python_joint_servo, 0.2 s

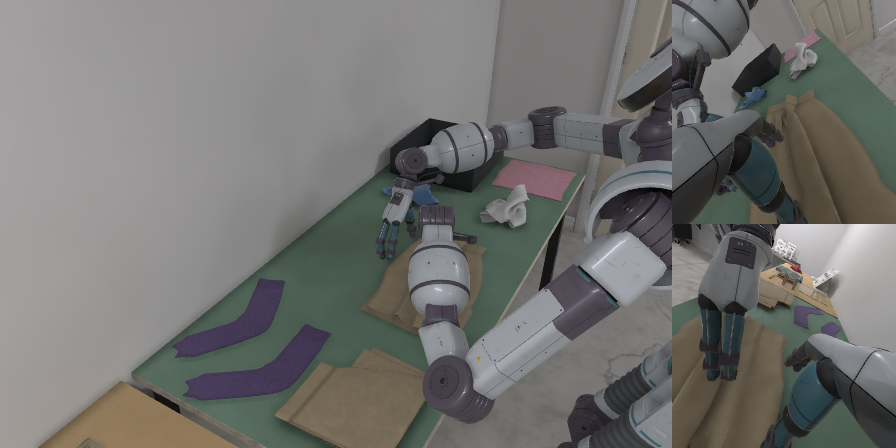R joints 91 41 -84 89 105 -58 -44, 700 -81 903, -10 0 -100, 10 99 -1, 119, tips 21 -14 152, 30 128 154, 6 131 155. L joints 54 32 -49 120 50 -75 -9, 564 -22 903, 9 3 -100, -35 94 0, 119, tips 21 14 152, 30 -130 154, 6 -131 155. Torso joints 502. Base. Camera 44 1294 1905, 46 -72 -52, -85 -53 -2
right.servo_j([1.586, 0.719, -1.474, 1.557, 1.828, -1.008, -0.774])
right.gripper.move(0.119)
right.move_thumb(0.021, -0.014, 0.152)
right.move_index(0.030, 0.128, 0.154)
right.move_middle(0.006, 0.131, 0.155)
left.servo_j([0.941, 0.558, -0.847, 2.096, 0.879, -1.314, -0.157])
left.gripper.move(0.119)
left.move_thumb(0.021, 0.014, 0.152)
left.move_index(0.030, -0.130, 0.154)
left.move_middle(0.006, -0.131, 0.155)
torso.move(0.502)
base.move(0.000, 0.000, 0.000)

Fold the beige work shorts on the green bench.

right.servo_j([1.574, 0.649, -1.464, 1.468, 1.892, -1.093, -0.908])
right.move_thumb(0.022, -0.014, 0.153)
right.move_index(0.030, 0.130, 0.154)
left.servo_j([0.974, 0.521, -0.890, 2.044, 0.921, -1.293, -0.280])
left.move_thumb(0.022, 0.014, 0.152)
left.move_middle(0.006, -0.130, 0.154)
torso.move(0.503)
